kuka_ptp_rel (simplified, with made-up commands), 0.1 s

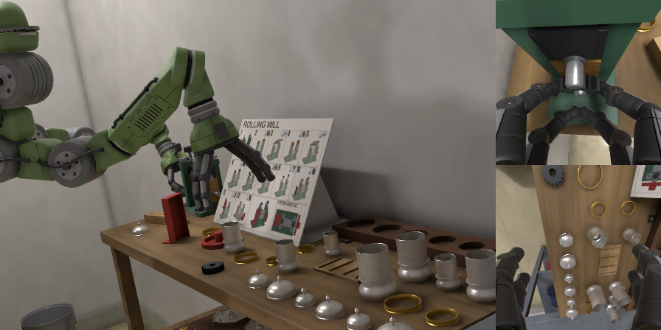R joints 45 -24 91 58 119 149 74, 380 -499 184, 14 -15 -98, 99 1 14, 126, tips 18 -74 147, 18 74 147, -18 74 147, -18 -74 147. L joints 20 23 40 30 79 -123 25, 612 238 54, 9 -59 -80, -99 0 -11, 38, tips 18 28 146, 18 -26 146, -18 -4 147, -18 8 146. Torso joints 705. Base. Camera -187 -1583 430, 48 86 -16, 85 -50 -17

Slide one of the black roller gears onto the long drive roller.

R: PTP_REL {A1 -0.01, A2 -0.05, A3 0.04, A4 0.02, A5 -0.02, A6 0.02, A7 -0.01}
L: GRIP(40.0)
L: SET_middle({middle_x 0.0, middle_y -1.0, middle_z 0.3})
